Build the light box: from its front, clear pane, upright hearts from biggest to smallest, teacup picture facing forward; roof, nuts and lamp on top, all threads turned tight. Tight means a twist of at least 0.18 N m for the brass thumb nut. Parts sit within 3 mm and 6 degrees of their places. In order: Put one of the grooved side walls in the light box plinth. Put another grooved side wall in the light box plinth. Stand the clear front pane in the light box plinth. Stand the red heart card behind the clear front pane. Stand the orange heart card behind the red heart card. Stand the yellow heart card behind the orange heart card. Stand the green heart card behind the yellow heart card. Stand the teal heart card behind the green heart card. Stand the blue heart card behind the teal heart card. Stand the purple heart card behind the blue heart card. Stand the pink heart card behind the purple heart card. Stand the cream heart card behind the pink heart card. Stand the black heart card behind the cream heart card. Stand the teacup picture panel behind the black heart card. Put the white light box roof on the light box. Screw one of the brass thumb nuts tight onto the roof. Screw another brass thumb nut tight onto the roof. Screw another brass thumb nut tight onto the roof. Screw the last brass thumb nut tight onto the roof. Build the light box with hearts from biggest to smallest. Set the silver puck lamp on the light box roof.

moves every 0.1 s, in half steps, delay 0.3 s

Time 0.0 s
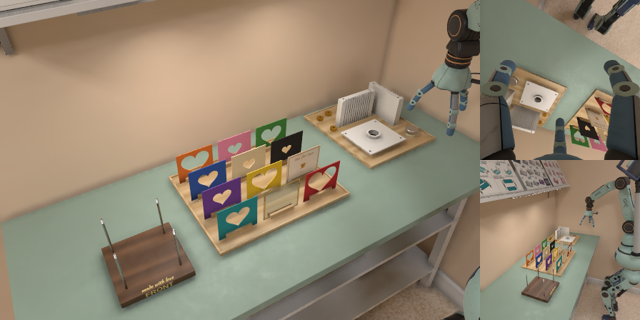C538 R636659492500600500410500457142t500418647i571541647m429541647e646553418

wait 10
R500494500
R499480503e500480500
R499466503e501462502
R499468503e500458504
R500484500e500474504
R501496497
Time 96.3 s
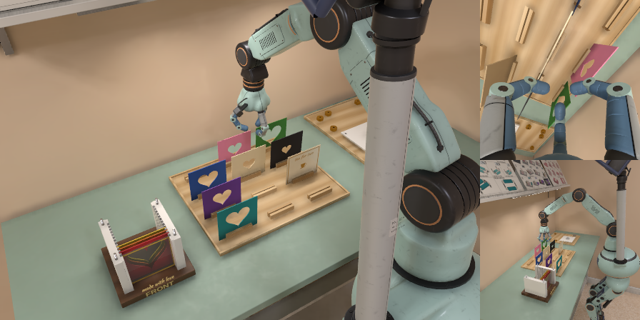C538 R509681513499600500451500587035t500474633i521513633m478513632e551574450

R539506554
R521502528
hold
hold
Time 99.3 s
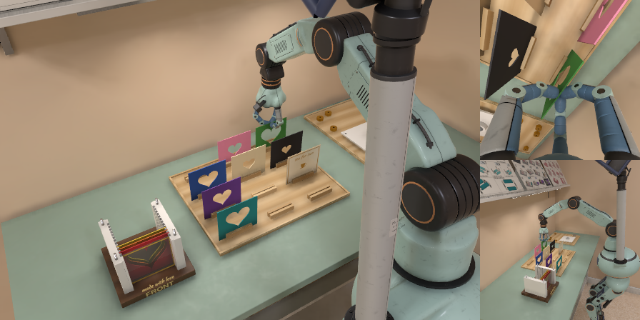C538 R521692535500600500451500587003t500489633i507504634m492505633e555591465

Rt500508495m510494493
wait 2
R500476500
R500448500
R499418498
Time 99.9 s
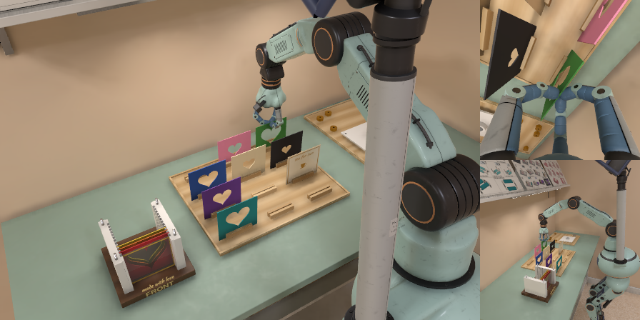C538 R521693535500600500451500587000t500490632i506505632m494505632e555591465

R499404496
R492394490
R487396481
R477410466500500500500
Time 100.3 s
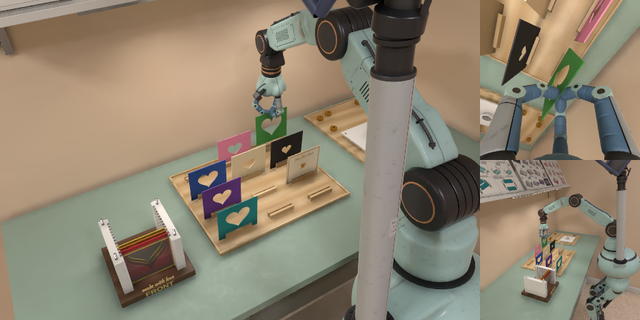C538 R521677534500600500451500587000t500491632i506504632m494505632e556584461

R465430451
R452450434
R443466421500500500500
R438480412
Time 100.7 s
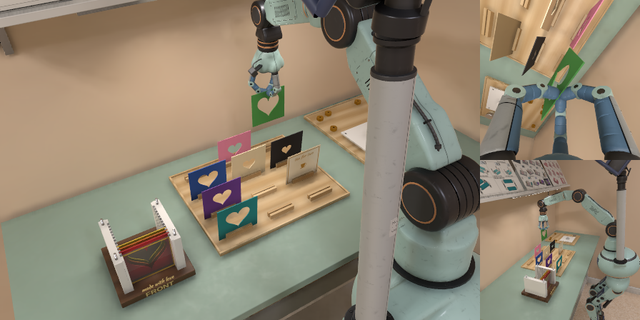C538 R516657527500600501451499587000t500491632i506504632m494505632e556574453

R437492410
R437500410500500500500
R438504412
R438504412501500502500
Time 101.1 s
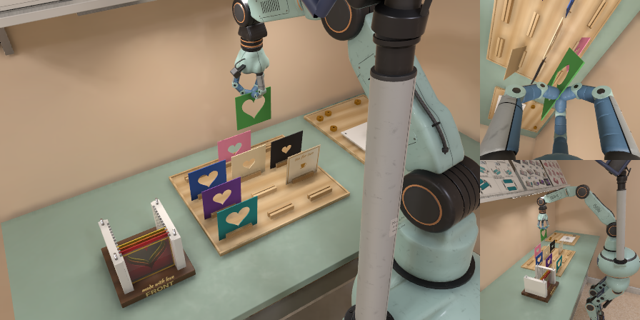C538 R503652509500600501451499587000t500491632i506504632m494505632e554566442

R438504412
R437500410
R435500411
R438500412501502502500
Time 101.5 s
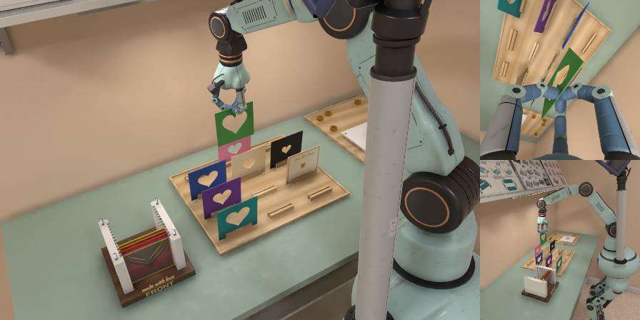C538 R492653492500600502451498587000t500491632i506504632m494505632e551563435

R438500412
R438498412
R437500410
R438500412501500502500
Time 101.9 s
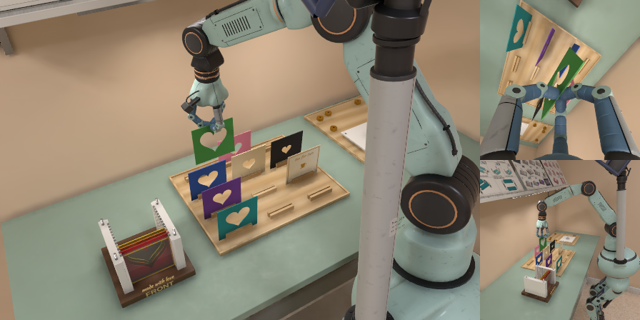C538 R478653473499600503452497588000t500491632i506504632m494505632e547561428

R438500412
R438502412
R437502410
R438502412501500502500
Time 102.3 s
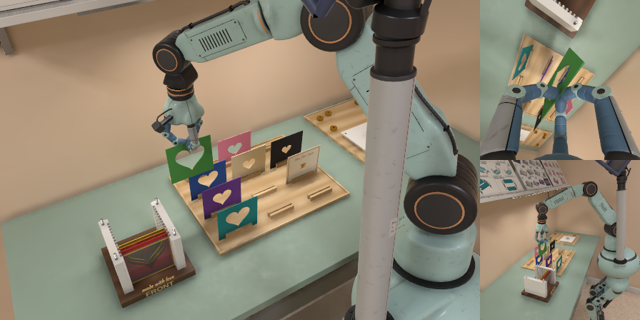C538 R464653454499600504452496588000t500491632i506504632m494505632e541561421

R438500412
R439500412
R440500413
R449502427
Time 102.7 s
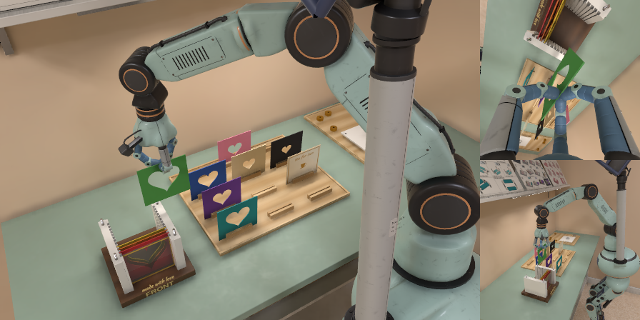C538 R449653432499600505452495588000t500491632i506504632m494505632e531566412

R462502448
R479500472
R495500491
hold
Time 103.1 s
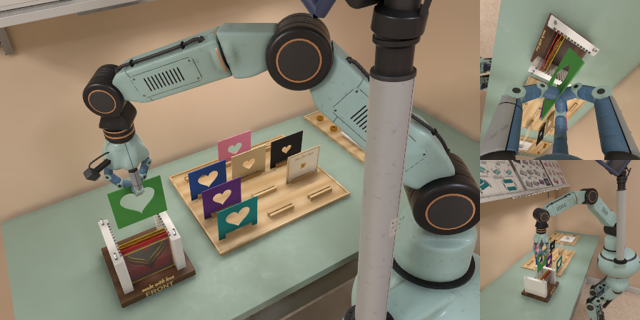C538 R438653416498600505452495588000t500491632i506504632m494505632e523572405

hold
hold
hold
hold
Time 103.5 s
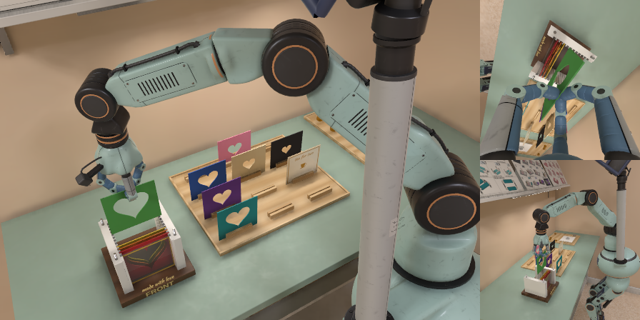C538 R437653415498600504452495588000t500491632i506504632m494505632e522573405

R497516497506502493500
R493532494510502488500
R492534495507500489500
R496524500
R503514501
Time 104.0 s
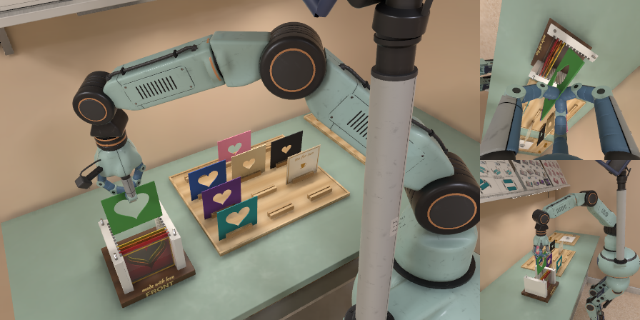C538 R437656415501600507452494588000t500491632i506504632m494505632e521574405

R502512499
R497510497
R492510496
R495508498
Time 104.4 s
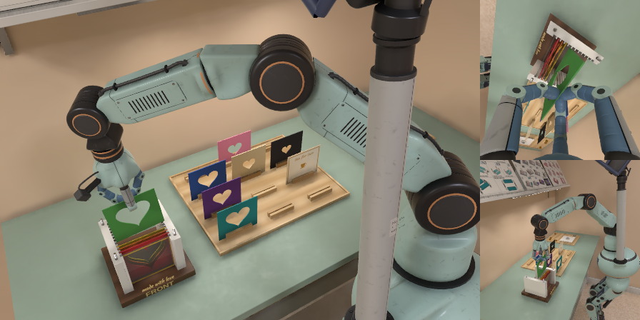C538 R436660415505600509452495588000t500491632i506504632m494505632e517578404

R500512500
R505522502498500505500
R508534505495500508500
R510548505495500508500
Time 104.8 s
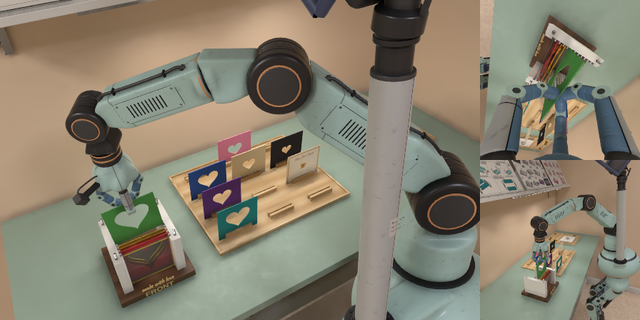C538 R435662414505600509452495588000t500491632i506504632m494505632e516580403

R508560504496500508500
R505566502
R502564499
R500550500
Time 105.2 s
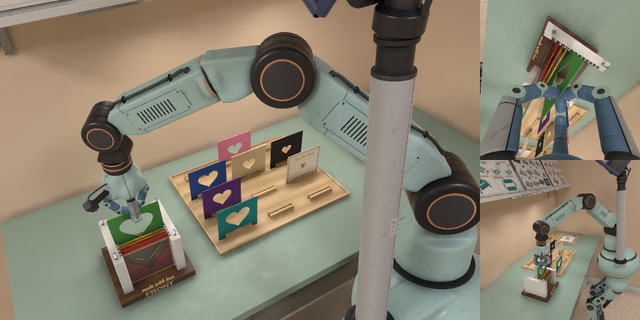C538 R437671415500600506452495588000t500491632i506504632m494505632e518578405

R500534500
R500520500
R500510500
hold
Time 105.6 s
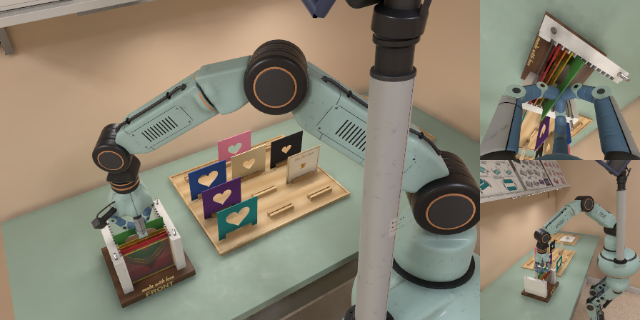C538 R437684415498600505452495588000t500491632i506504632m494505632e515582406

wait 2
Rt500506496i493495493m507495494
R500494500t500497499i502500498m498500498
R503476501t500488501i512506500m488506500
R510454503t500485501i516508501m484508501
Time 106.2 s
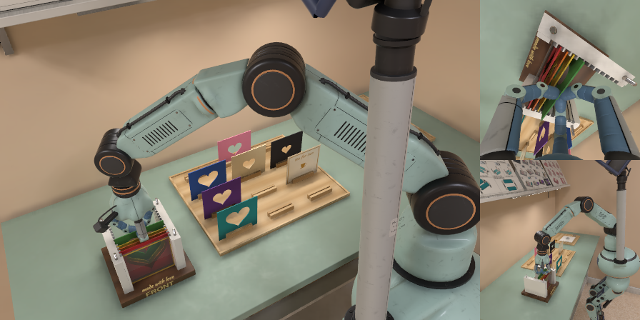C538 R437685415498600505452494588000t500490632i506504632m494505632e514583406

R533444513t500486501
R558446525t500493500
R582460536497500499500t500498500
R596482541
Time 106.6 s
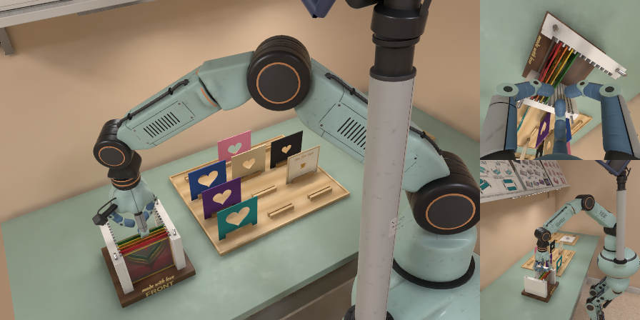C538 R440677416498600505452494588028t500477633i519511632m482511632e519577406

R600504544497498497500
R601518543497498497500
R600526544
R599528542497500499500
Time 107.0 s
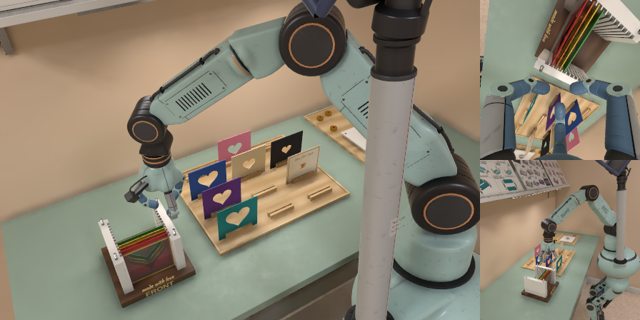C538 R460673425498600504452496588034t500475633i522512633m478512632e533564411

R597530543
R594530542497498497500
R579526535
R561520526
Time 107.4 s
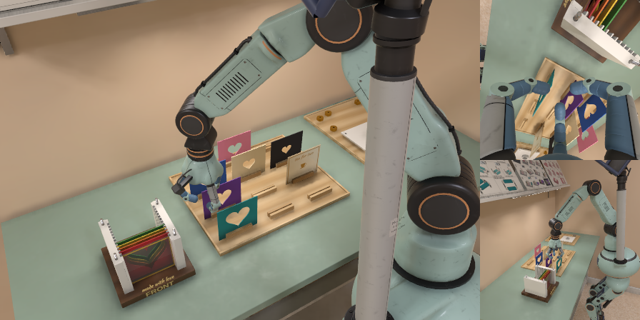C538 R479678433498600502452498587034t500475633i522512633m478513632e541559414

R533510515
R510504505
hold
hold
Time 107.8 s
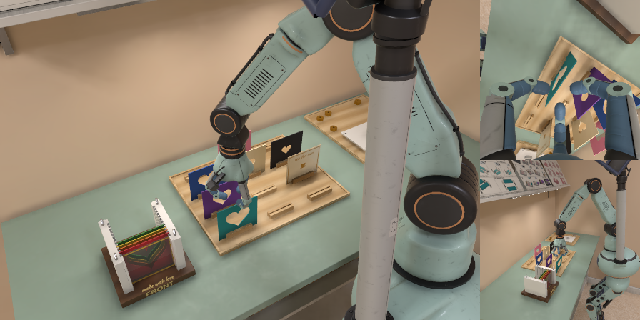C538 R495683439499600500451499587034t500475633i522512633m478513632e548556418

hold
hold
hold
R498512507t500507500i495498500m504498500
R496526512
